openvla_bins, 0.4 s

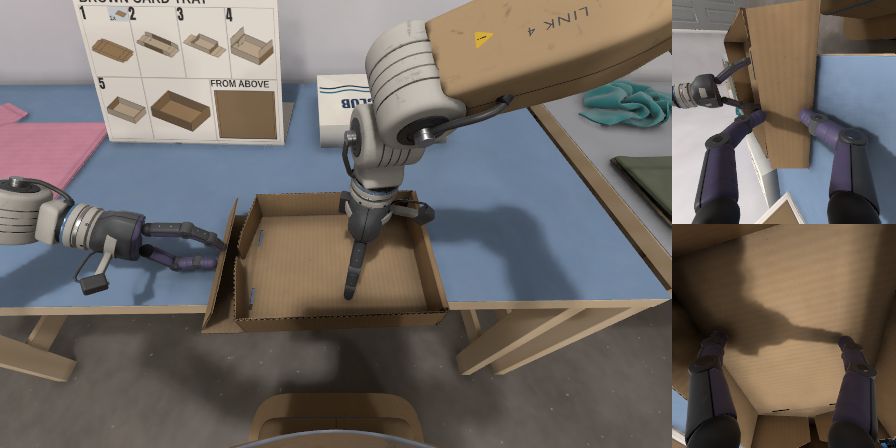R 37 49 495, -7 61 79, -22 76 -60, 126, tips 0 -75 146, 0 74 147. L -195 48 457, 87 27 41, -49 54 68, 38, tips 0 26 145, 0 -29 147. Base. Head 0 52. Camera 1236, 0 -62 -79

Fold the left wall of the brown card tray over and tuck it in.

128 128 128 128 128 128 238 128 128 128 128 128 128 126 128 128 127 126 129 85 128 129 128 128 132 127 128 128 128 128 128
